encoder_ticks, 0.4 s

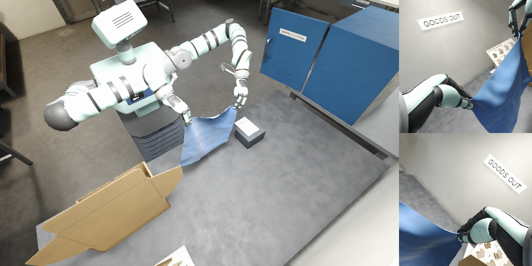R joints 116 41 -72 111 98 -101 124, 450 47 387, 22 12 -97, 97 11 23, 0, tips 12 35 105, 18 43 106, 3 41 105. L joints 20 102 -7 122 117 -42 40, 438 278 312, 9 -46 -88, -96 20 -21, 0, tips 11 -33 106, 17 -42 105, 3 -41 106. Torso joints 296. Base. Camera 884 -138 925, -54 28 -79, 54 84 -7
3365,2519,1226,3306,3167,900,3457,0,12,35,105,18,43,106,3,41,105,2277,3209,1974,3435,3384,1568,2507,0,11,-33,106,17,-42,105,3,-41,106,296,0,0,2048

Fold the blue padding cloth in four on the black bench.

3330,2525,1193,3367,3114,908,3531,0,14,48,101,17,34,103,3,37,103,2329,3223,1941,3458,3289,1543,2561,0,14,-52,101,16,-32,102,4,-35,104,296,0,0,2048
